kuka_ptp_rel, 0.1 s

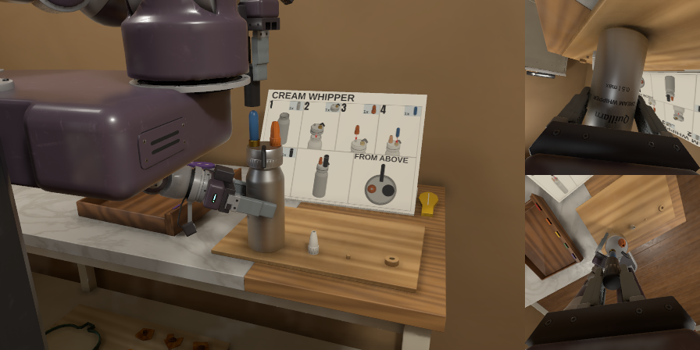R joints -11 4 29 107 0 40 -149, 385 -130 360, 0 0 -100, -34 -94 0, 29. L joints -34 83 17 95 -24 -84 -6, 390 -147 108, 47 -81 -33, 86 50 0, 76. Torso joints 872. Base. Camera -362 -435 447, 88 34 -33, 35 -94 -2

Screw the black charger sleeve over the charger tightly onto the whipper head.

R: PTP_REL {A1 0.09, A2 0.36, A3 0.48, A4 0.11, A5 0.00, A6 -0.95, A7 -0.09}
R: GRIP(18.6)
L: GRIP(65.6)
